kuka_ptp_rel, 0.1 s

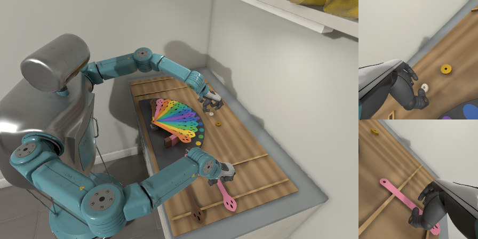R joints 114 40 -98 75 80 -52 25, 722 -231 31, 0 0 -100, 96 27 0, 13, tips 17 27 106, 17 66 108, 6 44 74. L joints 120 19 -111 60 75 -62 64, 762 179 40, 0 0 -100, -96 -26 0, 16, tips 18 -25 106, 17 -69 108, 6 -43 74. Torso joints 125. Base. Camera 539 -632 719, 5 74 -67, 100 -6 1

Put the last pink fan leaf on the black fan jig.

R: PTP_REL {A1 -0.61, A2 -0.03, A3 -0.04, A4 -0.05, A5 -0.45, A6 0.51, A7 0.17}
R: GRIP(13.2)
L: GRIP(16.1)
